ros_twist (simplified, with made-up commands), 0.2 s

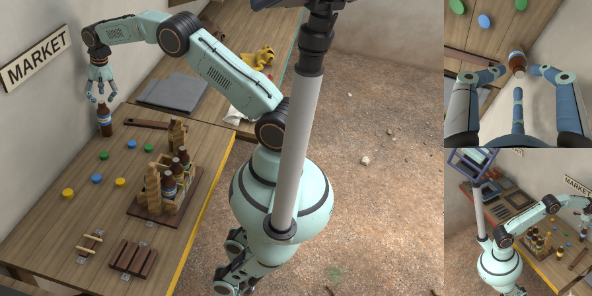R 665 -159 202, 9 0 -100, 100 3 9, 46, tips 0 -31 146, 27 16 147, -26 15 146. Base. Camera -21 805 1041, 15 -71 -69, -96 -28 8

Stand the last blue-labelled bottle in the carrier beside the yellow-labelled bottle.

twist: {linear: {x: 0.049, y: -0.040, z: -0.072}, angular: {x: 0.00, y: -0.02, z: -0.04}}
gripper: {position: 0.046}
thumb: {thumb_x: 0.000, thumb_y: 0.000, thumb_z: 0.000}
index: {index_x: 0.000, index_y: 0.000, index_z: 0.000}
middle: {middle_x: 0.000, middle_y: 0.000, middle_z: 0.000}
cmd_vel: {linear: {x: 0.000, y: 0.000}, angular: {z: 0.00}}
